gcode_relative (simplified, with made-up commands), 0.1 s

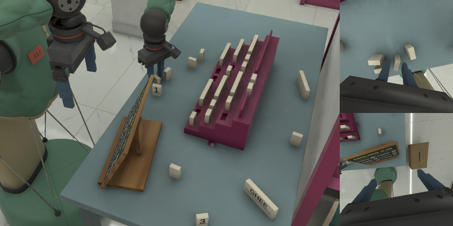R 487 -372 361, 0 0 -100, 0 -100 0, 110. L 528 63 45, 0 0 -100, -59 -81 0, 30. Base. Camera 813 -919 877, -16 69 -70, 97 24 0

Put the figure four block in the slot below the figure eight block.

T2 G91 G1 X-0.1 Y-0.6 Z-4.2 A0.0 B0.0 C0.0 S0.2
